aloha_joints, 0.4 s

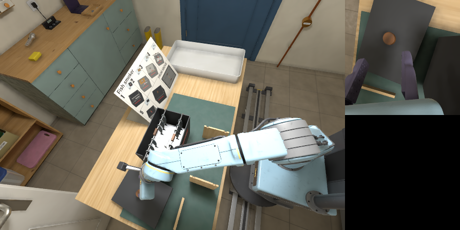R joints -41 40 -17 72 1 44 168, 660 364 168, 47 23 -85, 41 -91 -1, 52. Torso joints 461. Camera 464 389 785, 25 -45 -86, -94 -34 -9
[-0.721, 0.699, -0.290, 1.255, 0.014, 0.774, 2.935, 0.72, 0.461]

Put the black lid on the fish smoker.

[-1.012, 0.887, -0.776, 1.226, 0.348, 0.848, 3.013, 0.72, 0.460]
